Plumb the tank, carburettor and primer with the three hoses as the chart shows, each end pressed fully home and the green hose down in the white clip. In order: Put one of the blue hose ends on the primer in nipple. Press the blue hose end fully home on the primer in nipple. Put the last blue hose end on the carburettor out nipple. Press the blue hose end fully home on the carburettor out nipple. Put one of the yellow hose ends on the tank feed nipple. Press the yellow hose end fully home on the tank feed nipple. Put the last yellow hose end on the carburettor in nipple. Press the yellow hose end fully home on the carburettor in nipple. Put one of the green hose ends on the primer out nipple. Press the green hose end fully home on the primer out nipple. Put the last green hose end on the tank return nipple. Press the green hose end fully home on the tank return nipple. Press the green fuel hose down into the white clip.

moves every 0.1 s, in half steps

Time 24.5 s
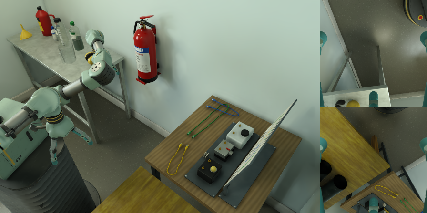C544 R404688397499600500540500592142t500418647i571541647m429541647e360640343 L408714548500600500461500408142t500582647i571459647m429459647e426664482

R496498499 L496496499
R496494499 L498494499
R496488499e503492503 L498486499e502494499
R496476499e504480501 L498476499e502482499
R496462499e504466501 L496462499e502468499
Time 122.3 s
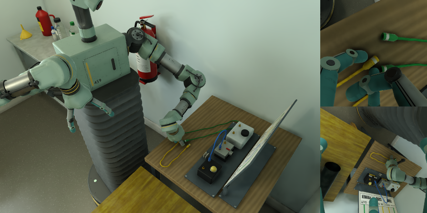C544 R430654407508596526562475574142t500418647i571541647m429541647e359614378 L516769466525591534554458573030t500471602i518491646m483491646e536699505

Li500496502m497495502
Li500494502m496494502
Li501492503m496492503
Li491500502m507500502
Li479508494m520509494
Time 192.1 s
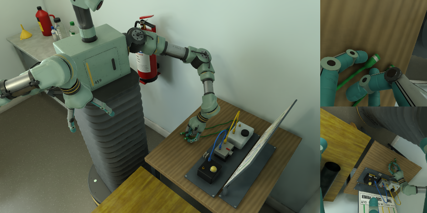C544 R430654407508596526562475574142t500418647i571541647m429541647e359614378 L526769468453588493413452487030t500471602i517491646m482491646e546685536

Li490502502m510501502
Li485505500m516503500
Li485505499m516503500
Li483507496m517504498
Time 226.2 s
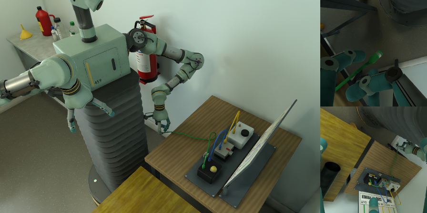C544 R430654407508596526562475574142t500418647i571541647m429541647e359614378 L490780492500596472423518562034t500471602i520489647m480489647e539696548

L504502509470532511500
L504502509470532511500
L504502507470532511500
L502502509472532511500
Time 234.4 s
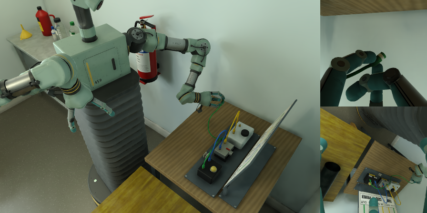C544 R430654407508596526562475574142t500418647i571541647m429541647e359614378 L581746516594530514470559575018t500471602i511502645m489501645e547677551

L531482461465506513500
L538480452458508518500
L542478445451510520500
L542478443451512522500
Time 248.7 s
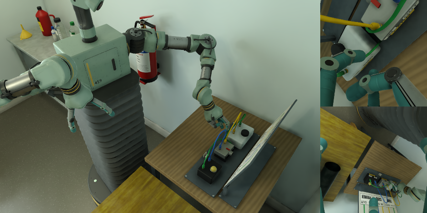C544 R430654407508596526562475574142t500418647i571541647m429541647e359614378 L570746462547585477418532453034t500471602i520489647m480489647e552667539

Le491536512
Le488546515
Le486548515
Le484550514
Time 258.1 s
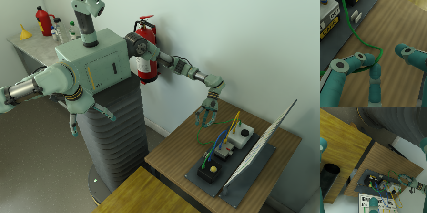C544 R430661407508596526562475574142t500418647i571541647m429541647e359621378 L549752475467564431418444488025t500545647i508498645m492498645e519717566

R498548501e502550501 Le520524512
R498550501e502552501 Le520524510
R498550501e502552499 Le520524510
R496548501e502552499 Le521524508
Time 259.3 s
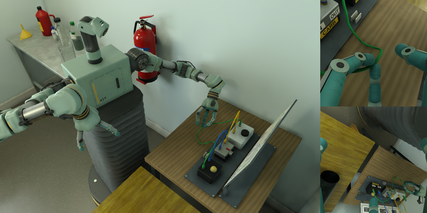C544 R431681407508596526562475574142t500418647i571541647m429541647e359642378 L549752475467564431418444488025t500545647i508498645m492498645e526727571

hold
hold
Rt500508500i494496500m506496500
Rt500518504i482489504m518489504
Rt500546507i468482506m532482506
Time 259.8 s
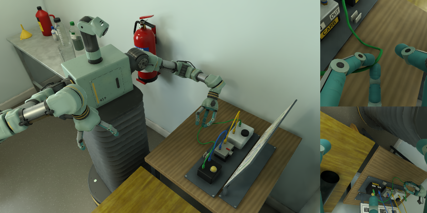C544 R431682407508596526562475574131t500427648i564536648m436536648e359642378 L549752475467564431418444488025t500545647i508498645m492498645e526727571

Rt500547503i468482503m532482503
Rt500550493i469482498m531482498
Rt500550479i478487496m522487496
Rt500545469i486492495m514492495
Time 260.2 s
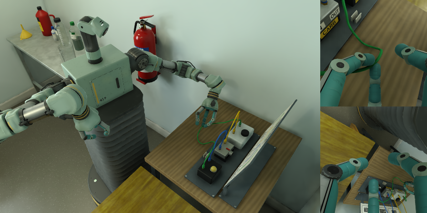C544 R431682407508596526562475574031t500490645i527515650m473515650e359642378 L549752475467564431418444488025t500545647i508498645m492498645e526727571

Rt500537460i493496497m507496497
Rt500522469
Rt500510483
Rt500502493
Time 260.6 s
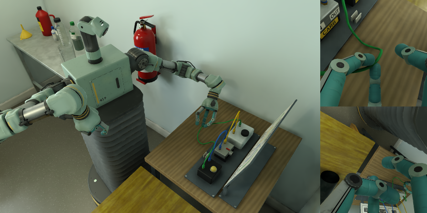C544 R431682407508596526562475574033t500528605i520511647m480511647e359642378 L549752475467564431418444488025t500545647i508498645m492498645e526727571

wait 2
Rt500500499
hold
R496500499
R494500498
Rt500500501
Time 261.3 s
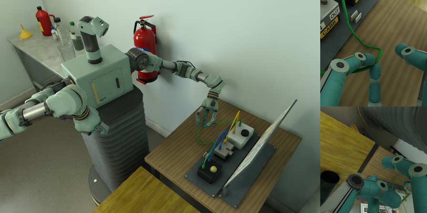C544 R430682407508596526562475574033t500528602i520511647m480511647e359642378 L549752475467564431418444488025t500545647i508498645m492498645e526727571

hold
hold
hold
R505500503498498499500
R516502509495494497500
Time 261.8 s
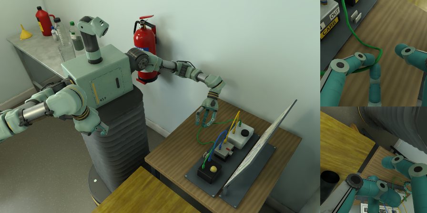C544 R431682407508596526562475575033t500528603i520511647m480511647e359642378 L549752475467564431418444488025t500545647i508498645m492498645e526727571

R537508518489488493500
R557516528484480490500
R583524537477472485500
R603530547472466482500
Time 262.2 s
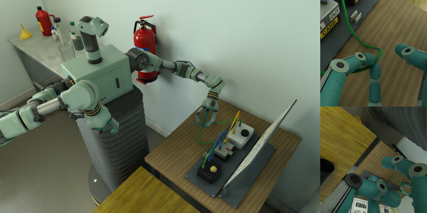C544 R442685411511598517550480584033t500528603i520511647m480511647e368640377 L549752475467564431418444488025t500545647i508498645m492498645e526727571

R618536553466462478500
R624538554465458478500
R626538555465456478500
R624540554465456476500
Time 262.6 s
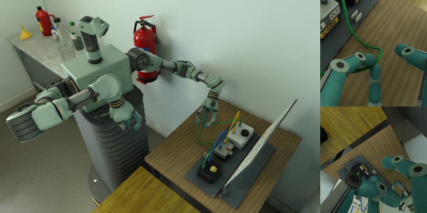C544 R464692420521598500526494596033t500528603i520511647m480511647e391637379 L549752475467564431418444488025t500545647i508498645m492498645e526727571

R622540554465458476500
R620544553465460476500e620496545
R615548550466460478500
R610554546468462479500
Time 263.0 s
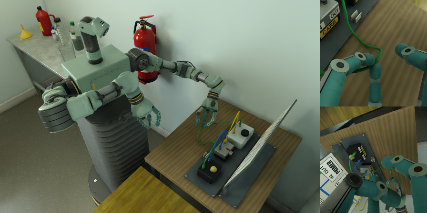C544 R486700429535593488502512599033t500528603i520511647m480511647e412636387 L549752475467564431418444488025t500545647i508498645m492498645e526727571

R601562542470466480500
R595568538472468480500
R590572537474470483500
R586574534474470483500
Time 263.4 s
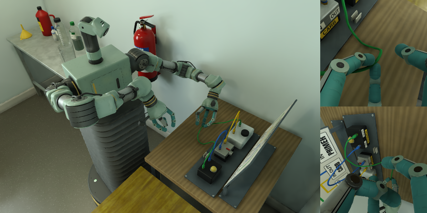C544 R503712435547586481486529595033t500528603i520511647m480511647e429641394 L549752475467564431418444488025t500545647i508498645m492498645e526727571

R586576534476470483500
R586576534476470483500e578554548
R586576536476470483500
R584574533474470483500
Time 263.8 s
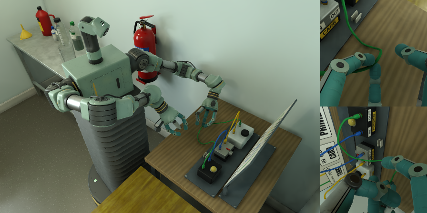C544 R519726441559578478473544585033t500528603i520511647m480511647e443649403 L549752475467564431418444488025t500545647i508498645m492498645e526727571

R584576533473470484500
R584574533473470484500
R584574533475472485500e556578554
R583570531476472483500e549578555
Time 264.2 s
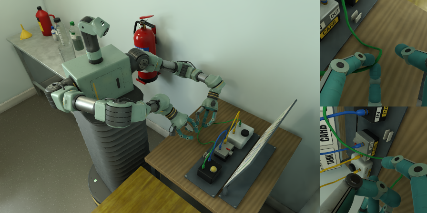C544 R534739448569569479463559572033t500528603i520511647m480511647e454661412 L549752475467564431418444488025t500545647i508498645m492498645e526727571

R572562526479476486500e540570550
R559552520483480487500e530562541
R542536513488486491500e522538535
R527522509491490494500e515516529
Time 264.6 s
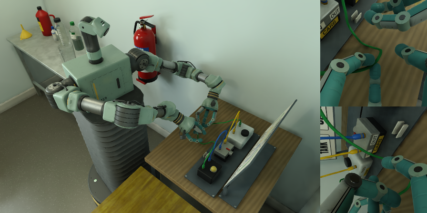C544 R545748451576562481460568561033t500528603i520511647m480511647e459671419 L549752475467564431418444488025t500545647i508498645m492498645e526727571

hold
hold
R498498499
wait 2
R500500500
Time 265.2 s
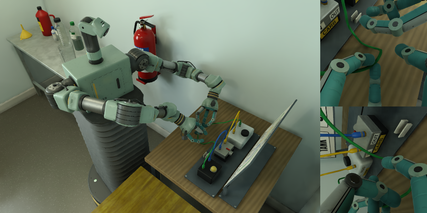C544 R546749452577561481459570559033t500528603i520511647m480511647e461671422 L549752475467564431418444488025t500545647i508498645m492498645e527727571

R506504500
R515508498e503528503
R522512496e502546499
R524514494e500544500
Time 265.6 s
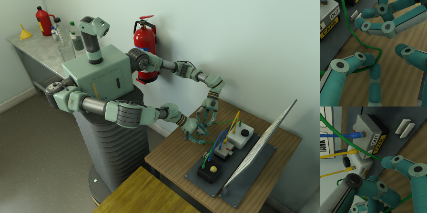C544 R549750452577561481459570559033t500528603i520511647m480511647e461675422 L549752475467564431418444488025t500545647i508498645m492498645e526727571

R522516494
R518512496
R513508497e501530504
R509506498e499528502
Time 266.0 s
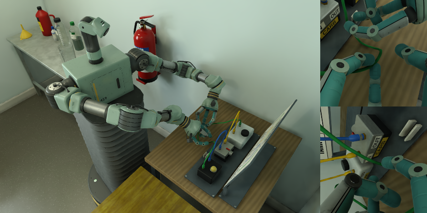C544 R553753451577561481459569559033t500528603i520511647m480511647e461680423 L549752475467564431418444488025t500545647i508498645m492498645e526727571

Re497524497
hold
R498498499
hold
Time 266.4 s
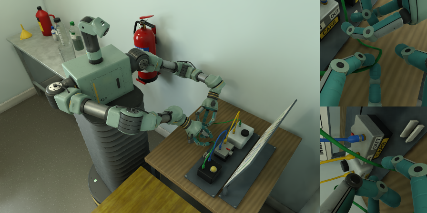C544 R554754450577561481459569559033t500528603i520511647m480511647e461683422 L549752475467564431418444488025t500545647i508498645m492498645e526727571

hold
hold
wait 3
R496494499
hold
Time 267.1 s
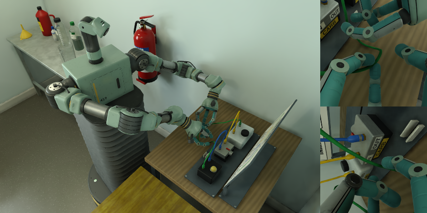C544 R554754450577561481459570559033t500528603i520511647m480511647e461683422 L549752475467564431418444488025t500545647i508498645m492498645e526727571

hold
hold
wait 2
Ri482490496m518490496
Ri481489495m519489495
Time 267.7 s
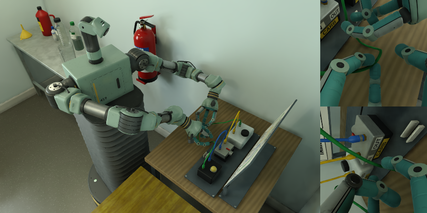C544 R554754450577561481459570559028t500528603i517509646m483509646e461683422 L549752475467564431418444488025t500545647i508498645m492498645e526727571

hold
hold
hold
hold
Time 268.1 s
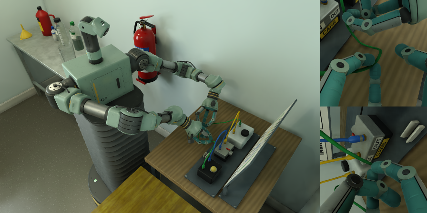C544 R554753450577561481459570559011t500528603i506501644m494501644e461683422 L549752475467564431418444488025t500545647i508498645m492498645e526727571

hold
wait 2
Ri514510503m486510503
hold
hold
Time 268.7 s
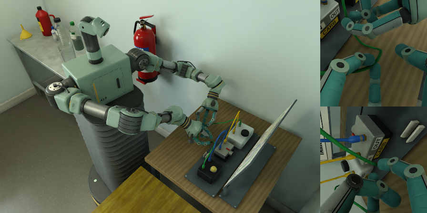C544 R554754450577561481459570559028t500528603i517509647m483509647e461683422 L549752475467564431418444488025t500545647i508498645m492498645e526727571

hold
hold
hold
hold
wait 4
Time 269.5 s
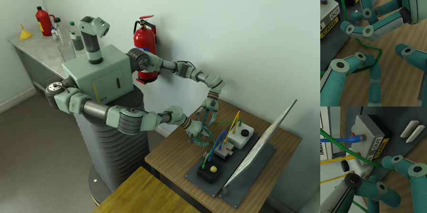C544 R554754450577561481459570559033t500528603i520511647m480511647e461683422 L549752475467564431418444488025t500545647i508498645m492498645e526727571

R500500500
R504504501
R506506500
R506506500
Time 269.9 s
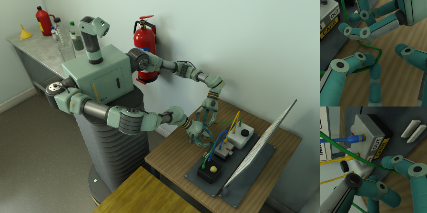C544 R555755450577561481459570559033t500528603i520511647m480511647e461684423 L549752475467564431418444488025t500545647i508498645m492498645e526727571

hold
hold
hold
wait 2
Ri482490496m518490496
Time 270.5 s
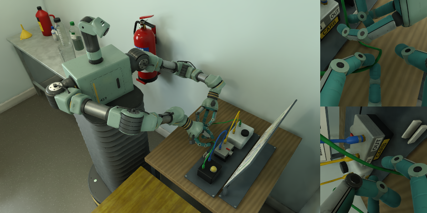C544 R555755450577561481459569559033t500528603i520511647m480511647e461685423 L549752475467564431418444488025t500545647i508498645m492498645e526727571

Ri481489494m519489494
hold
hold
hold
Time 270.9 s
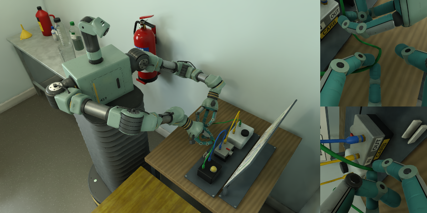C544 R555755450577561481459569559014t500528603i509501645m491501645e461685423 L549752475467564431418444488025t500545647i508498645m492498645e526727571

hold
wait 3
R492496498502504499500 L496496499
R486496496505508497500 L496496499500498500500
R477492492511514499500e499488496 L499496498500496500500
